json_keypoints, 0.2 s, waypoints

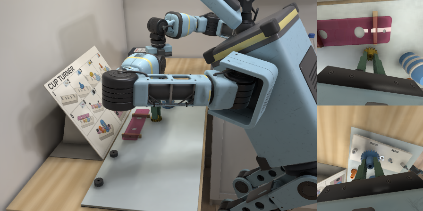R 533 -63 957, 0 1 -100, -65 -76 -1, 20. L 400 182 883, 1 0 -100, 10 -100 0, 18. Base. Camera -178 1049 1452, 49 -75 -45, -85 -53 -5
{"right": {"points": [532.2, -64.1, 1077.4, 545.7, -48.1, 957.5, 519.4, -78.7, 957.2]}, "left": {"points": [398.7, 182.4, 1002.6, 402.1, 163.0, 882.7, 398.4, 201.2, 882.5]}, "base": [0.0, 0.0, 0.000]}

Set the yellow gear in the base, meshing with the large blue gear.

{"right": {"points": [531.1, -64.5, 1065.2, 541.2, -52.5, 945.3, 521.7, -75.1, 945.1]}, "left": {"points": [398.7, 182.4, 1002.6, 401.7, 167.9, 882.7, 398.9, 196.3, 882.6]}, "base": [0.0, -0.1, 0.000]}
